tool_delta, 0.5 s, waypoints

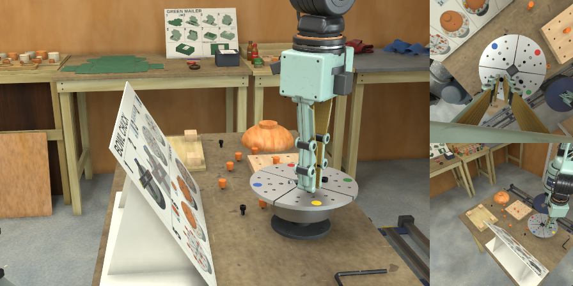R 176 381 872, 0 100 0, 63 0 78, 12. Base. Camera 507, 0 34 94, 100 1 0

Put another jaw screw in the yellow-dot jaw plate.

R500500500500500550488 B500500500
